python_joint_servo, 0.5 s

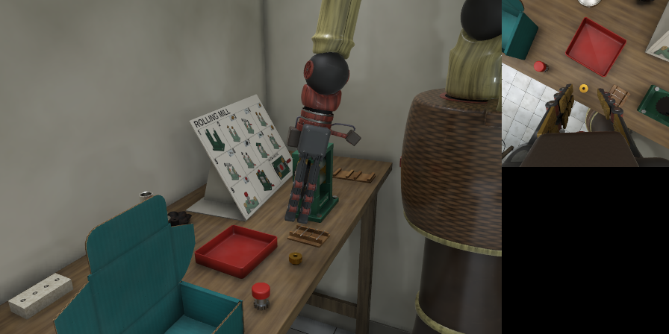R joints -57 32 19 115 -82 3 107, 327 431 129, 16 16 -97, 52 -85 -5, 52. Torso joints 383. Camera -4 1128 490, 50 -80 -33, -85 -52 -5
arm.servo_j([-0.995, 0.554, 0.335, 2.014, -1.423, 0.052, 1.875])
arm.gripper.move(0.052)
torso.move(0.383)

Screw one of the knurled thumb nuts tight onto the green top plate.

arm.servo_j([-0.999, 0.876, -0.183, 2.224, -0.586, 0.076, 1.087])
